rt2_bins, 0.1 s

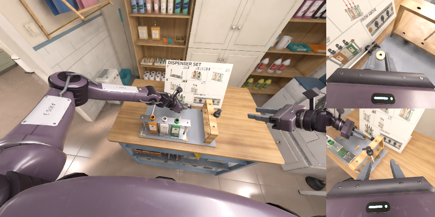R 448 -348 1132, 59 49 -65, 64 -77 0, 50. L 590 -72 962, 40 -65 -64, -86 -52 -1, 22. Base. Camera 130 7 1510, 61 8 -79, 13 -99 0

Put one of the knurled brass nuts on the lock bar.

0 128 128 128 128 128 128 139 122 142 138 128 128 130 255 128 128 128
